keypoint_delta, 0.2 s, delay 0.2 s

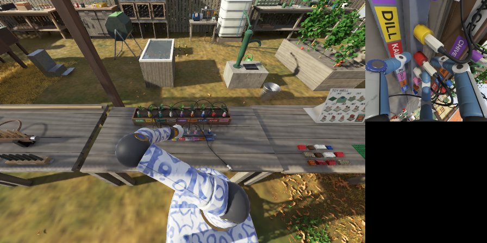R -6 753 518, 29 76 59, 34 -66 67, 36, tips 0 -40 147, 17 9 147, -17 10 146. Base. Head 0 51. Camera 824, 0 78 63, 100 0 0

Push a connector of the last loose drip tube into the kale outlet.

R526448558429528379467583399t500510499i508505500m492505500 B500500500 E500500
